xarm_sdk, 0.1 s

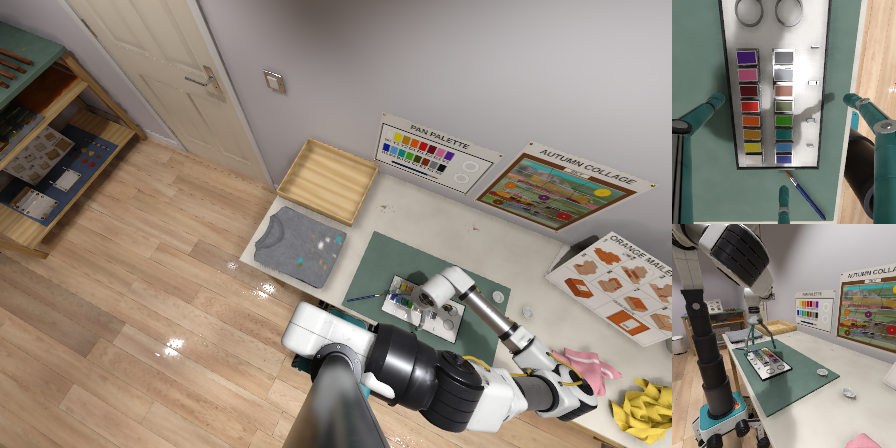R 251 -208 876, 0 0 -100, -85 52 0, 175, tips 0 -95 200, 82 47 200, -82 47 200. Base. Camera 24 13 2038, 33 15 -93, 40 -92 0
arm.set_servo_cartesian([251.5, -208.0, 876.0, 179.9, -0.3, -121.4])
arm.set_gripper_position(850)
arm.move_thumb(0.0, -94.7, 199.6)
arm.move_index(81.8, 47.4, 199.5)
arm.move_middle(-82.0, 47.3, 199.6)
base.move(0.0, 0.0, 0.0)

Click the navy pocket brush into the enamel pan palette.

arm.set_servo_cartesian([248.9, -198.6, 876.0, 179.8, -0.3, -117.9])
arm.set_gripper_position(753)
arm.move_thumb(0.0, -82.7, 199.6)
arm.move_index(71.9, 41.4, 199.5)
arm.move_middle(-72.0, 41.3, 199.6)
